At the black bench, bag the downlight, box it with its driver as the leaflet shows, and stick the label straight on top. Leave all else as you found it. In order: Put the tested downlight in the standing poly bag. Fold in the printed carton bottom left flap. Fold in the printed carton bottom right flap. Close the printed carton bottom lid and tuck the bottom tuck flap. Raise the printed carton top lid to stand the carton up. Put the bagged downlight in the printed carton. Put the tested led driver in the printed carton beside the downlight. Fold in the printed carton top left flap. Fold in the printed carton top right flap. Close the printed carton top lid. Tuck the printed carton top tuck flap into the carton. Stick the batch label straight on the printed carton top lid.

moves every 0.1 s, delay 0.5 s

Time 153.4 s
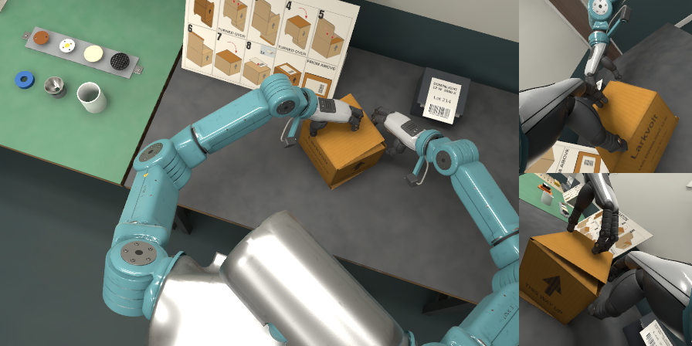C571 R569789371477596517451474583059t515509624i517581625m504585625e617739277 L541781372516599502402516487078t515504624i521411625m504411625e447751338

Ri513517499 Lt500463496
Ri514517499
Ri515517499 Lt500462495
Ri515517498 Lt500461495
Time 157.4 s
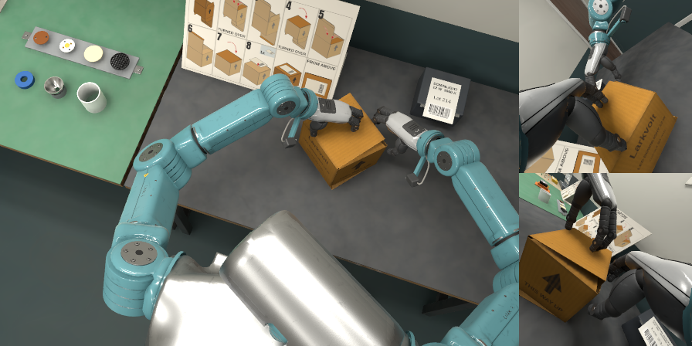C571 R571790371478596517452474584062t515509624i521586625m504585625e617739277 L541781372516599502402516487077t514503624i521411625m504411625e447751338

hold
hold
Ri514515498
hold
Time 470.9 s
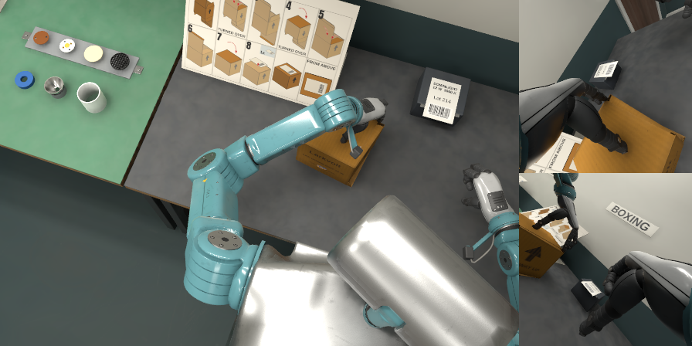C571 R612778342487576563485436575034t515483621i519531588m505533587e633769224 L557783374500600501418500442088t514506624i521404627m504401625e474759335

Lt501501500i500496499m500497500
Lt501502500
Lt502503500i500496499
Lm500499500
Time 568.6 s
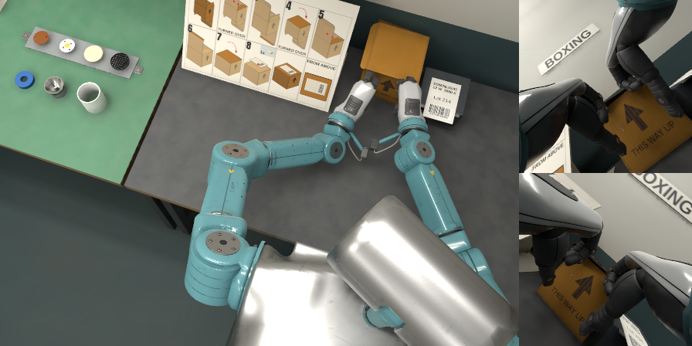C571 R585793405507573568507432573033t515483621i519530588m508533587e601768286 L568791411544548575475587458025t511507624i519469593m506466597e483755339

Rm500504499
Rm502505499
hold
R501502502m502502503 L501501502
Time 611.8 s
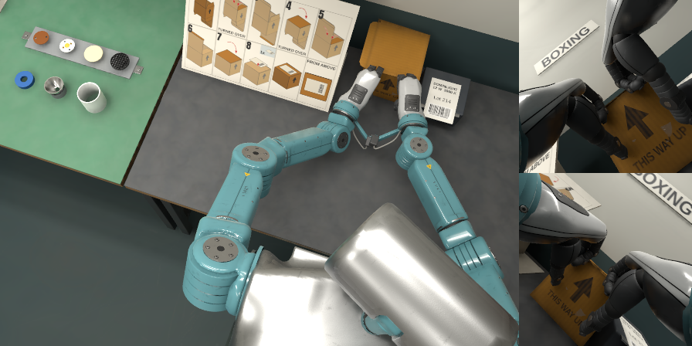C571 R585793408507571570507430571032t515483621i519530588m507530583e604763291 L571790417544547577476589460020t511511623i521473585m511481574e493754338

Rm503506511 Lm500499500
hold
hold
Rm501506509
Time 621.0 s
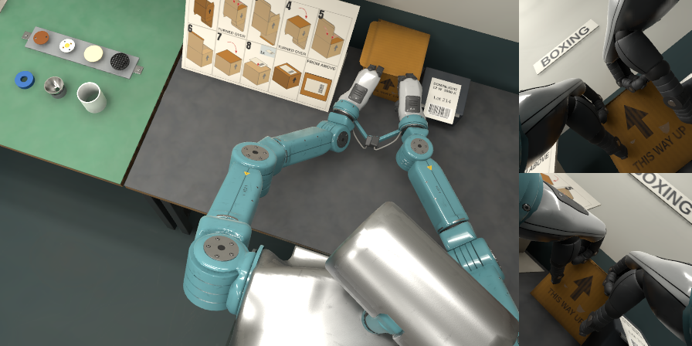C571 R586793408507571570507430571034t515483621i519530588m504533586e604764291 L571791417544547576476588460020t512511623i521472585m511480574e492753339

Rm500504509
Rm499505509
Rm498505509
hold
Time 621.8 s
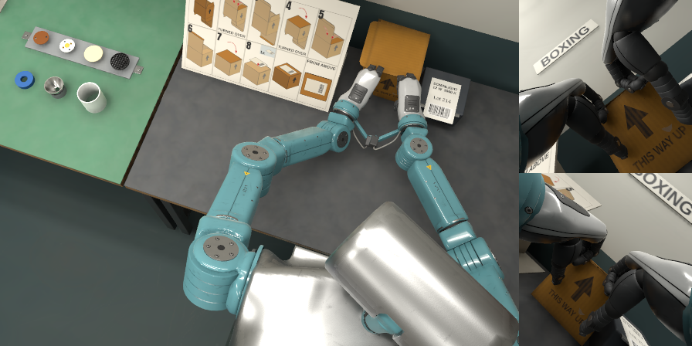C571 R585793408507571570506430571033t515483621i519530588m507532587e604764291 L571791417544547576476588460020t512511623i521472585m511480574e493753339

Rm501506505
Rm502505508
Rm502504509
Rm502504509
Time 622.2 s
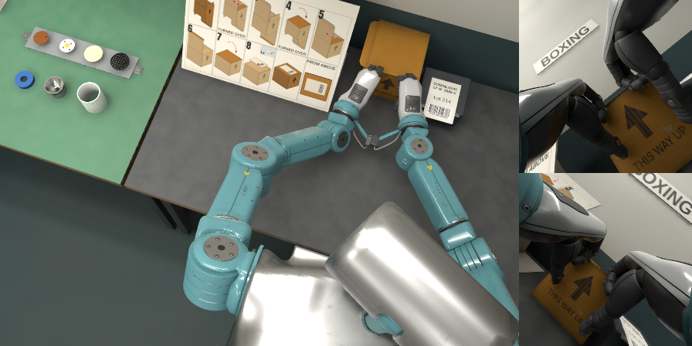C571 R586793408507571570507430571033t515483621i519530588m504533586e604764291 L571791417544547576476588460020t512511623i521472585m511480574e492753339

hold
Rm502504508
Rm501503508
Rm500503508
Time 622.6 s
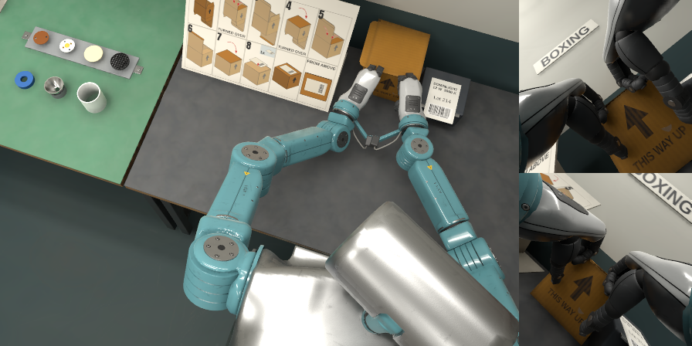C571 R585793408507571570507430571034t515483621i519530588m505534585e604764291 L571791417544547576476588460020t512511623i521472585m511480574e492753339

Rm498503507
Rm497504506
Rm497505505
Rm498506504
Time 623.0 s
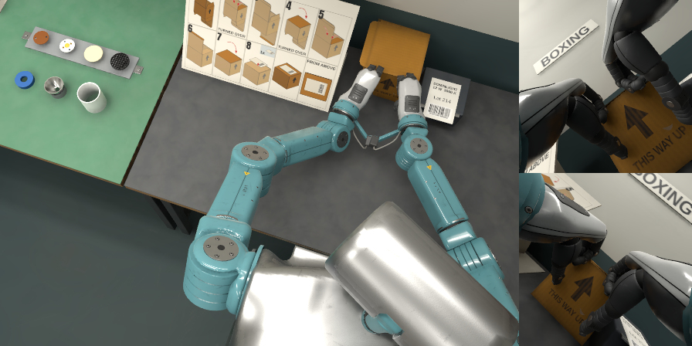C571 R585793408507571570506430571033t515483621i519530588m508533587e604764291 L571791417544547576476588460020t512511623i521472585m511480574e493753339

Rm499507504
Rm500507504
Rm502506506
Rm502505509
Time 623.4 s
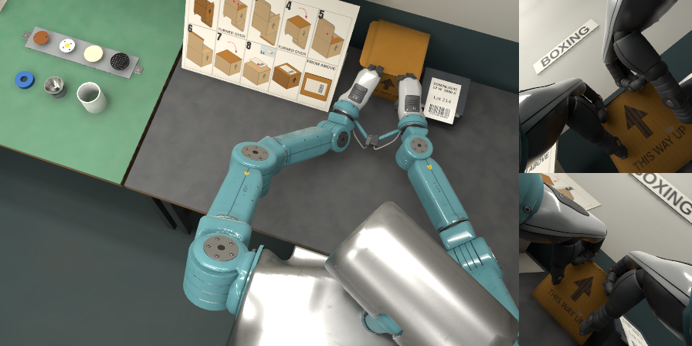C571 R585793408507571570507430571033t515483621i519530588m506532587e604763291 L571791417544547576476588460020t512511623i521472585m511480574e493753339

hold
Rm502504509 L502510510
Rm501504509
L502510511
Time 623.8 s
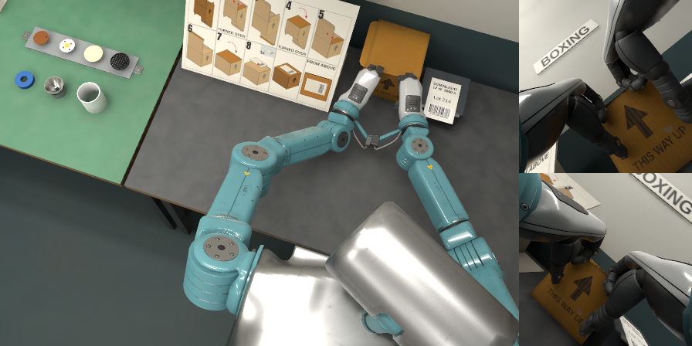C571 R585793408507571570507430571034t515483621i519530588m504534584e604764291 L571791417544547576476588460020t512511623i521472585m511480574e492753339

Rm498503508
Rm497503507
hold
Rm498504505
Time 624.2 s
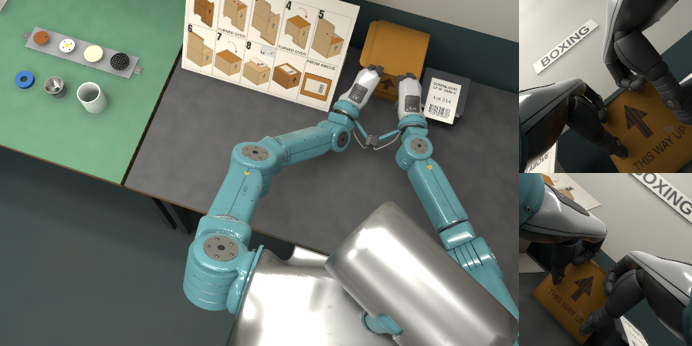C571 R585793408507571570506430571034t515483621i519530588m508533586e604764291 L571791417544547576476588460020t512511623i521472585m511480574e493753339

Rm499505504
Rm500506503 Lm500500501
Rm501506503 Lm500500501
Rm502506504 Lm500500501
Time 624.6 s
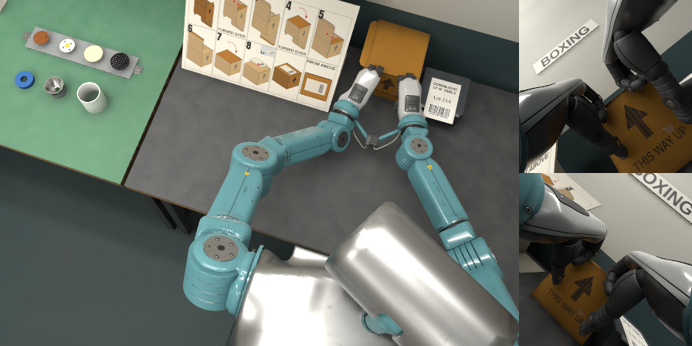C571 R585793408507571570507430571033t515483621i519530588m505532588e604763291 L571791417544547576476588460020t512511623i521472585m511480574e493753338

Rm502505507 Lm500500501
Rm502504509 Lm500500501
Lm500500501
Lm500500501
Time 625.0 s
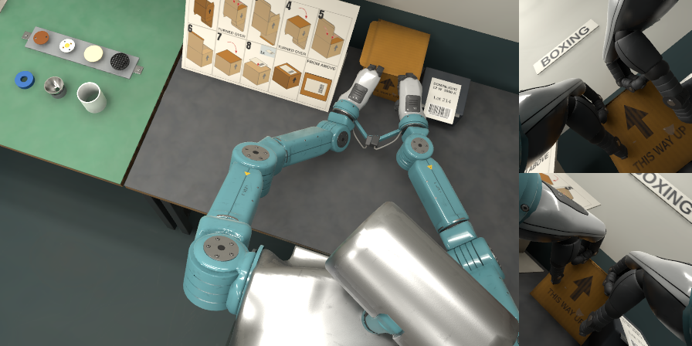C571 R585793408507571570507430571034t515483621i519530588m504533585e604763291 L571791417544547576476588460020t512511623i521472585m511480573e493753339

Rm498503508 Lm500500501
Rm497503508 Lm500500501
Lm500500501
Rm498503507 Lm500500501
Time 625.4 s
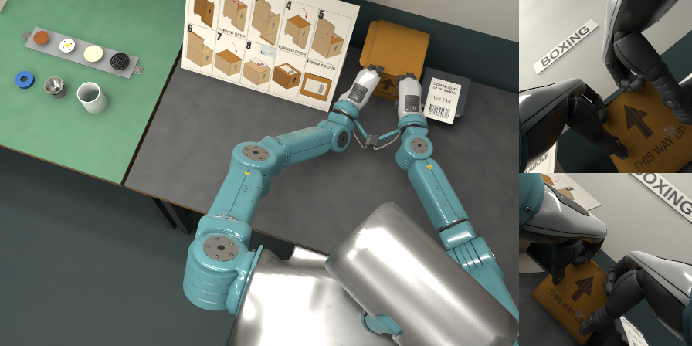C571 R585793408507571570506430571034t515483621i519530588m508534586e604763291 L571791417544547576476588460020t512511623i521472585m511479573e493753338

Rm499504505 Lm500500501
Rm500505504 Lm500500501
Rm501506503 Lm500500501
Rm502506503 Lm500500501
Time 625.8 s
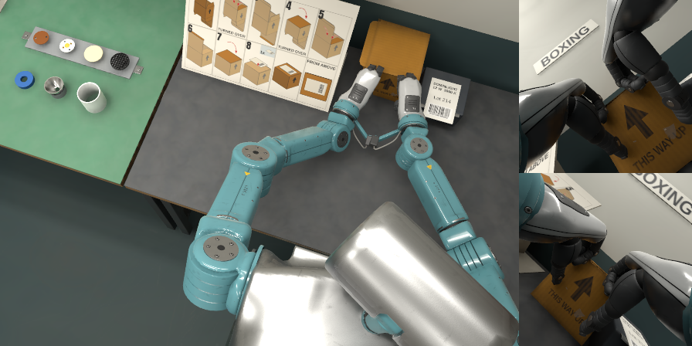C571 R585793408507571570507430571033t515483621i519530588m505532588e604763291 L571791417544547576476588460020t512511623i521472585m511479573e493753338

Rm502506504 Lm500500501
Rm502505506 Lm500500501
Rm501504509 Lm500500501
Rm500503508 Lm500500501
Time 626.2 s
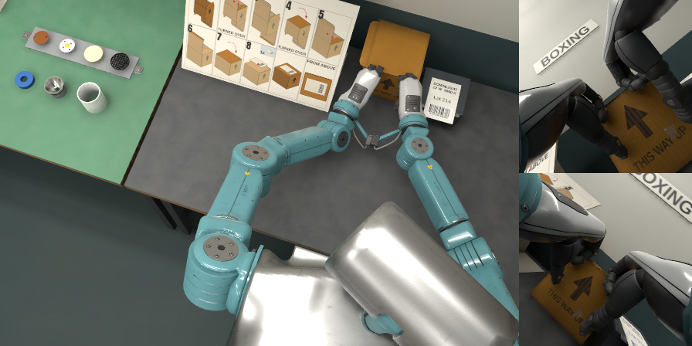C571 R585793408507571570507430571033t515483621i519530588m504533586e604763291 L571791417544547576476588460020t512511623i521472585m511479573e493753339

Rm498503508 Lm500500501
Rm497503508 Lm500500501
Rm497502507 Lm500500501
Rm498503507 Lm500500501
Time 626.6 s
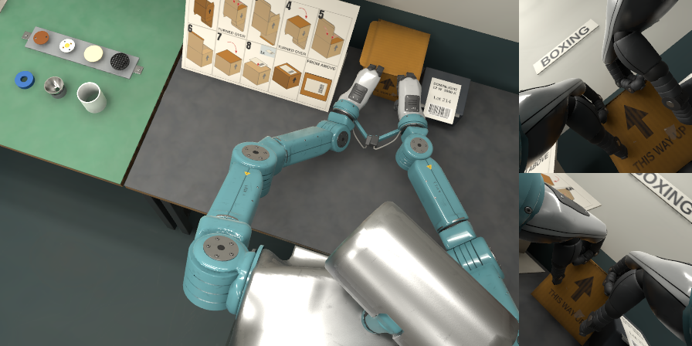C571 R585793408507572570506430571034t515483621i519530588m508534585e604763291 L571791418544547576476588460020t512511623i521472585m511479573e493753338

Lm500500501
hold
Rm501505505
Rm502505504 Lm500500501
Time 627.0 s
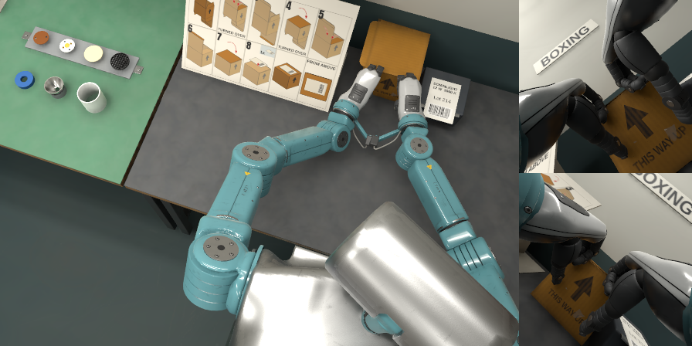C571 R585793408507571570507430571033t515483621i519530588m505532587e604763291 L571791418544547576476588460020t512511623i521472585m511479573e493753339

Rm502506503 Lm500500501
Rm502506504
hold
Rm500504507
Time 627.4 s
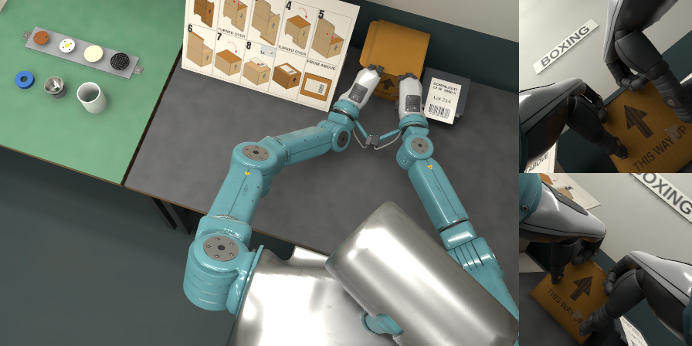C571 R585793408507571570507430571033t515483621i519530588m504532587e604763291 L571791418544547576476588460020t512511623i521472585m511479573e493753339

Rm499503508 Lm500500501
Rm498503508
Rm497503508
Rm498503507
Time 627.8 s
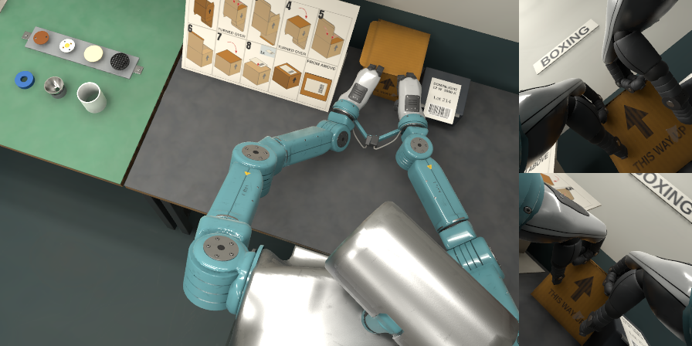C571 R585793408507572570506430571034t515483621i519530588m507534584e604763291 L571791418544547576476588460020t512511623i521472585m511479573e493753339

Rm498503507
Rm500503507 Lm500500501
Rm501503506 Lm500500501
Rm502504505
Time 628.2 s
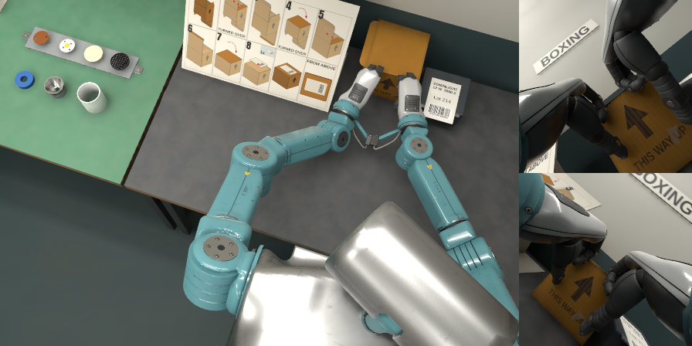C571 R585793408507571570506430571034t515483621i519530588m506533586e604763291 L571791418544547576476588460020t512511623i521472585m511479573e493753339

Rm502504504
Rm502505503
Rm502506502 Lm500500501
Rm501506503 Lm500500501
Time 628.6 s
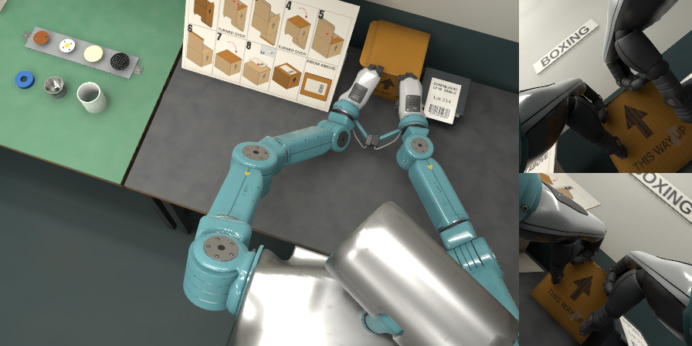C571 R585793408507571570507430571033t515483621i519530588m504532588e604763291 L571791418544547576476588460020t511511623i521472585m511479573e493753339

Rm499505505 Lm500500501
Rm497503508
hold
Rm498502507 Lm500500501
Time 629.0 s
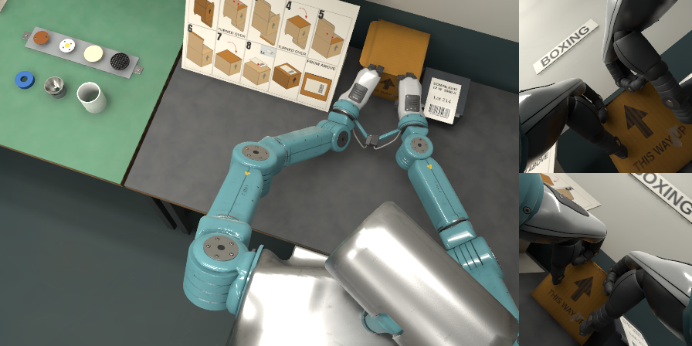C571 R585793408507572570506430571034t515483621i519530588m507533585e604763291 L571791418544547576476588460020t511511623i521472585m511479572e493753339

Rm498502507 Lm500500501
Lm500500501
Rm500502507
hold
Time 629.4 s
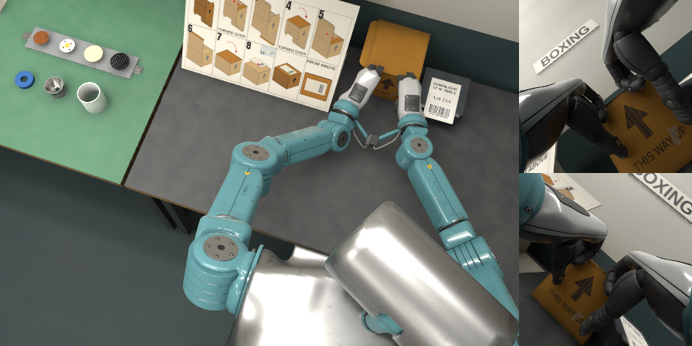C571 R585793408507572570506430571034t515483621i519530588m506534586e604763291 L571791418544547576476588460020t511511623i521472585m511479572e493753339

Rm502504506 Lm500500501
Rm502505504
Rm502506503
Rm502506503
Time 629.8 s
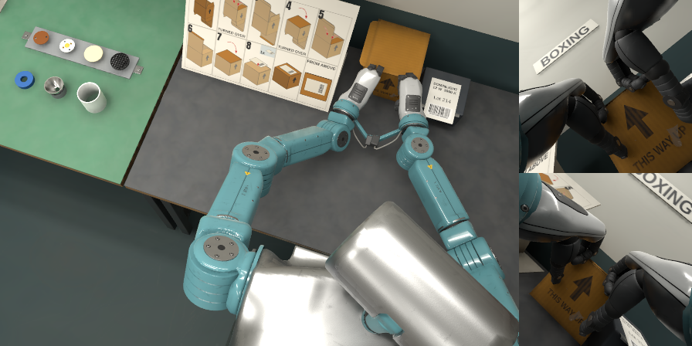C571 R586793408507571570507430571033t515483621i519530588m504532587e604763291 L571791418544547576476588460020t511511623i521473585m511479572e493753339

Rm501506504 Lm500500501
Rm499505505
Rm497504507
Rm497503508 Lm500500501
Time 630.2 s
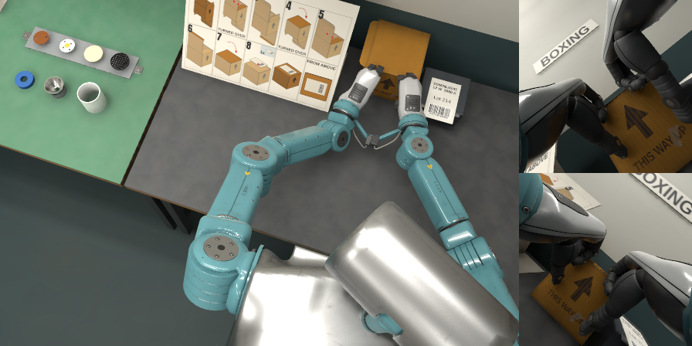C571 R585793408507572570506430571033t515483621i519530588m506533586e604763291 L571791418544547576476588460020t511511623i521473585m511478572e493753339

Rm498502507
Rm498502507 Li500500501
Rm499501506 Lm500500501
Rm500501506 Lt499495501
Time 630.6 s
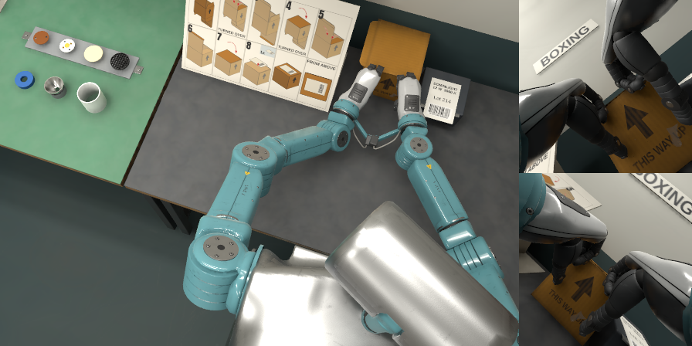C571 R585793408507572570506430571034t515483621i519530588m507534584e604763291 L571791418544547576476588460020t511510623i521473585m511478572e493753339

R504510509m502502506 L502510511t498492502
Rm502503505 Lt499489502
Rm502505504 Lt500487503
Rm502506504 Lt500485503m500501501
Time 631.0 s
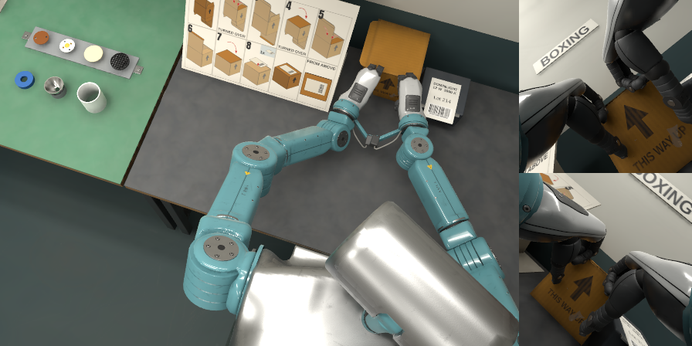C571 R586793408507571570507430571033t515483621i519530588m504533587e604763291 L571791418544547576476588460020t511510623i521473585m512478571e493753339

Rm501507503 L502510511t499491502
Rm500507504
Rm498506506
Rm497505509
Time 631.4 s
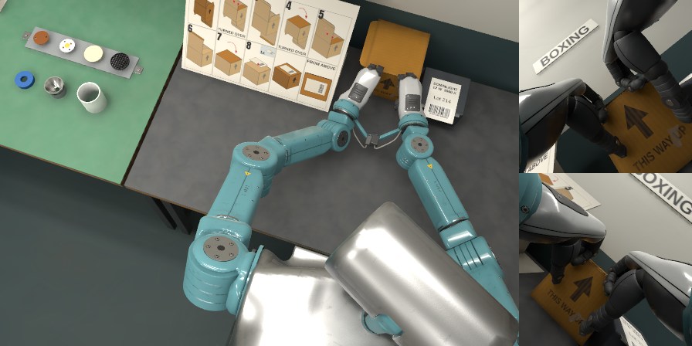C571 R585793408507571570507430571033t515483621i519530588m506531587e604763291 L571791418544547576476588459019t511509623i521473585m512477571e493753338

Rm497504509
Rm498503508 Lt492497500
Rm499503508
Rm501503507 Lt493495500
